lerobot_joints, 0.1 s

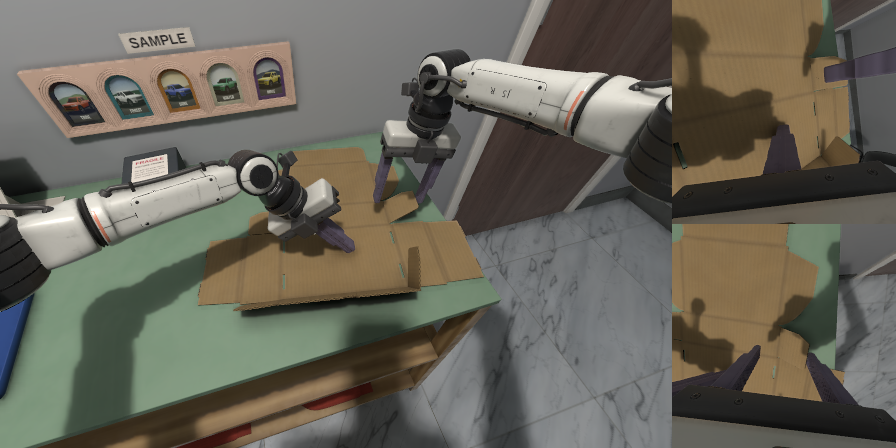R joints 88 19 -101 51 -78 77 -153, 608 -156 823, 0 11 -99, 6 -99 -11, 86. L joints 67 23 -84 78 91 -53 50, 514 -41 776, 4 -58 -81, 5 -81 59, 0. Torso joints 319. Base. Head -2 50. Camera 144 -3 1284, 64 -2 -77, -4 -100 0
{"right_j1.pos": 88.2, "right_j2.pos": 18.9, "right_j3.pos": -101.5, "right_j4.pos": 51.3, "right_j5.pos": -78.2, "right_j6.pos": 76.6, "right_j7.pos": -152.8, "right_grip.pos": 67, "left_j1.pos": 66.5, "left_j2.pos": 22.9, "left_j3.pos": -83.7, "left_j4.pos": 78.1, "left_j5.pos": 91.4, "left_j6.pos": -52.9, "left_j7.pos": 50.3, "left_grip.pos": 0, "t1.pos": 319.4, "forward.pos": 0.0, "left.pos": 0.0, "turn_left.pos": 0.0, "pan.pos": -2.1, "tilt.pos": 50.1}

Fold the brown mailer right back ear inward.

{"right_j1.pos": 88.1, "right_j2.pos": 19.2, "right_j3.pos": -97.8, "right_j4.pos": 50.6, "right_j5.pos": -74.2, "right_j6.pos": 76.9, "right_j7.pos": -154.8, "right_grip.pos": 66, "left_j1.pos": 65.6, "left_j2.pos": 21.8, "left_j3.pos": -84.4, "left_j4.pos": 76.2, "left_j5.pos": 91.2, "left_j6.pos": -52.8, "left_j7.pos": 49.6, "left_grip.pos": 0, "t1.pos": 318.3, "forward.pos": -0.1, "left.pos": 0.1, "turn_left.pos": 0.0, "pan.pos": -2.1, "tilt.pos": 50.1}
